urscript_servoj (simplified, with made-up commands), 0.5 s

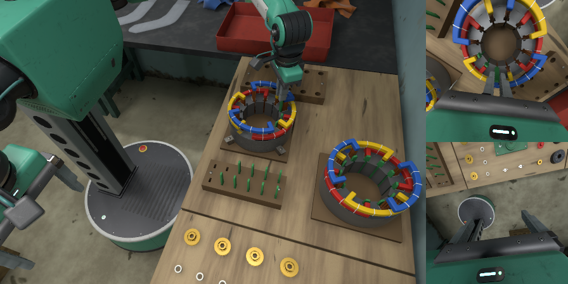R joints 10 123 5 127 -54 83 -147, 373 -397 361, 0 0 -100, 0 -100 0, 110. L joints 87 34 -89 91 -92 89 -92, 632 154 153, -1 -1 -100, -51 86 0, 12. Torso joints 584. Base. Camera 679 -437 729, -26 53 -81, 94 32 -9
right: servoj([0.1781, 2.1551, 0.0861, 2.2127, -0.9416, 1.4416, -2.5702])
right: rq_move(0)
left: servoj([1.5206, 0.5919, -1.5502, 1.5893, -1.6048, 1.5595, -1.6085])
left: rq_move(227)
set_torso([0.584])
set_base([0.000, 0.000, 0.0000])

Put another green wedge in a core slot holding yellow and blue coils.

left: servoj([1.4714, 0.5886, -1.5707, 1.5776, -1.6458, 1.5112, -1.6148])
left: rq_move(238)
set_base([0.000, 0.000, -0.0002])
